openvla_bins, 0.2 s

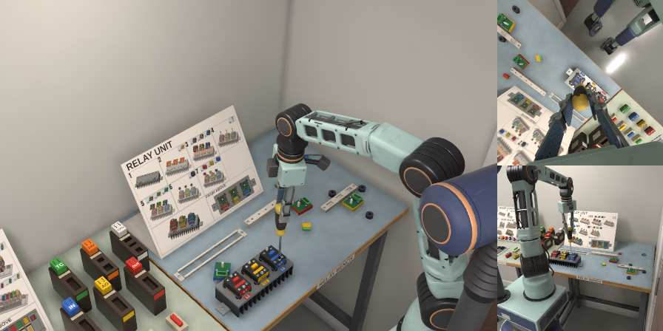R 86 112 1577, -6 75 66, 19 66 -73, 31. Base. Camera 1382, 4 -76 -65

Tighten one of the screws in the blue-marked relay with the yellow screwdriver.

128 125 125 129 99 103 41 128 128 128
